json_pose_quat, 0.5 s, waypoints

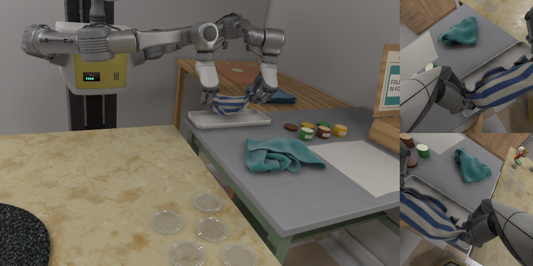R 547 276 882, -42 13 -90, 90 -8 -44, 0, tips 17 40 135, 25 53 135, 6 53 134, -11 52 132. L 568 483 879, -44 -4 -89, -89 9 44, 0, tips 16 -38 135, 26 -52 135, 7 -56 137, -11 -51 131. Base. Camera 1417 -285 1245, -76 48 -44, 48 87 13
{"right": {"position": [0.547, 0.276, 0.882], "rotation": [0.196, -0.727, -0.648, 0.117], "gripper": 0.000, "thumb": [0.017, 0.040, 0.135], "index": [0.025, 0.053, 0.135], "middle": [0.006, 0.053, 0.134], "ring": [-0.011, 0.052, 0.132]}, "left": {"position": [0.568, 0.483, 0.879], "rotation": [0.182, 0.661, -0.715, -0.140], "gripper": 0.000, "thumb": [0.016, -0.038, 0.135], "index": [0.026, -0.052, 0.135], "middle": [0.007, -0.056, 0.137], "ring": [-0.011, -0.051, 0.131]}, "base": [0.000, 0.000, 0.000]}

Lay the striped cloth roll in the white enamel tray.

{"right": {"position": [0.552, 0.276, 0.882], "rotation": [0.229, -0.720, -0.637, 0.152], "thumb": [0.019, 0.061, 0.127], "index": [0.022, 0.041, 0.130], "middle": [0.006, 0.049, 0.133]}, "left": {"position": [0.573, 0.482, 0.880], "rotation": [0.213, 0.654, -0.705, -0.173], "thumb": [0.019, -0.062, 0.126], "index": [0.022, -0.040, 0.131], "middle": [0.006, -0.048, 0.133], "ring": [-0.011, -0.052, 0.131]}}
